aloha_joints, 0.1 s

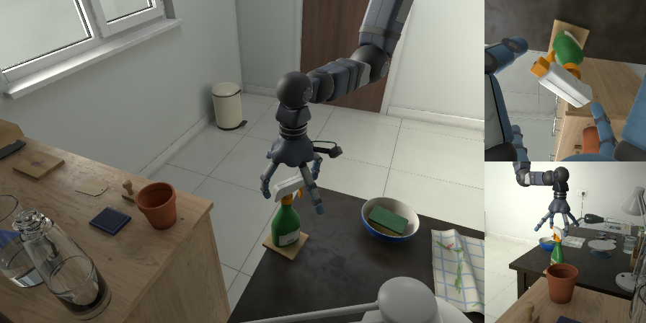R joints -11 12 92 0 -104 15, 368 72 227, 0 0 -100, 100 -8 0, 117, tips 0 -66 147, 115 0 129, 0 67 146, -115 0 129. Torso joints 593. Base. Camera 709 518 745, -34 -71 -62, -87 49 -8
[-0.193, 0.216, 1.600, 0.008, -1.812, 0.263, 0.78, 0.000, -0.066, 0.147, 0.115, 0.000, 0.129, 0.000, 0.067, 0.146, -0.115, 0.000, 0.129, 0.593, 0.000, 0.000, 0.000]

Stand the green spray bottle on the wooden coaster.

[-0.192, 0.214, 1.588, 0.009, -1.800, 0.262, 0.78, 0.000, -0.065, 0.146, 0.114, 0.000, 0.129, 0.000, 0.067, 0.147, -0.114, 0.000, 0.129, 0.617, 0.000, 0.000, 0.000]
